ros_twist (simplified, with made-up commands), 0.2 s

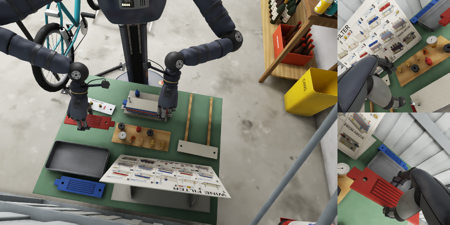R 487 -268 922, 0 0 -100, 94 -33 0, 50, tips 15 13 125, 24 78 125, 6 79 125, -10 43 56, -22 42 51. L 506 54 954, 1 1 -100, -93 38 0, 63, tips 15 -8 125, 24 -86 125, 6 -86 125, -10 -40 66, -21 -39 59. Camera 892 -66 1751, -41 16 -90, 21 97 8

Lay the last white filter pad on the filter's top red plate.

right_twist: {linear: {x: -0.035, y: 0.169, z: 0.095}, angular: {x: 0.00, y: 0.00, z: 0.00}}
right_gripper: {position: 0.036}
right_thumb: {thumb_x: 0.000, thumb_y: 0.000, thumb_z: 0.000}
right_index: {index_x: 0.000, index_y: 0.000, index_z: 0.000}
right_middle: {middle_x: 0.000, middle_y: 0.000, middle_z: 0.000}
right_ring: {ring_x: 0.000, ring_y: 0.000, ring_z: 0.000}
right_little: {little_x: 0.000, little_y: 0.000, little_z: 0.000}
left_twist: {linear: {x: 0.166, y: 0.135, z: -0.058}, angular: {x: -0.02, y: -0.01, z: -0.02}}
left_gripper: {position: 0.059}
left_thumb: {thumb_x: 0.000, thumb_y: 0.017, thumb_z: 0.000}
left_index: {index_x: 0.000, index_y: 0.000, index_z: 0.000}
left_middle: {middle_x: 0.000, middle_y: -0.005, middle_z: 0.003}
left_ring: {ring_x: 0.000, ring_y: -0.001, ring_z: 0.006}
left_little: {little_x: 0.002, little_y: 0.000, little_z: 0.006}
